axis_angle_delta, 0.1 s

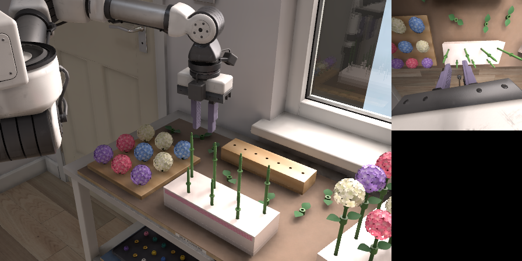R 624 43 976, 0 0 -100, 41 -91 0, 27. Base. Camera 120 -595 1408, 53 70 -48, 80 -60 0

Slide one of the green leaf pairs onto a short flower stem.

position: 3.4 0.8 -3.6; rotation: 0.00 0.00 1.00 15.7
